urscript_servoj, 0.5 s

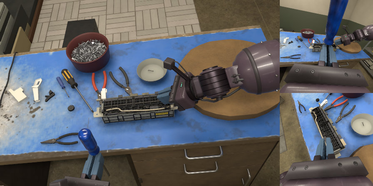R joints 44 65 -54 107 -150 32 45, 659 -249 112, 71 35 -61, 45 -89 0, 5. L joints 36 39 -36 112 -119 14 -13, 609 37 235, 55 -84 -1, -84 -55 0, 4. Torso joints 216. Camera 329 103 801, 47 -37 -80, -73 -67 -11
servoj([0.7723, 1.1290, -0.9430, 1.8603, -2.6250, 0.5538, 0.7898]) # right
rq_move(241) # right
servoj([0.6232, 0.6866, -0.6312, 1.9562, -2.0831, 0.2512, -0.2267]) # left
rq_move(243) # left
set_torso([0.216])

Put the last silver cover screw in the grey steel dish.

servoj([0.9460, 1.1699, -1.0313, 1.6940, -2.3669, 0.5007, 0.6569]) # right
rq_move(243) # right
servoj([0.6227, 0.6852, -0.6262, 1.9603, -2.0868, 0.2560, -0.2243]) # left
rq_move(254) # left
set_torso([0.215])
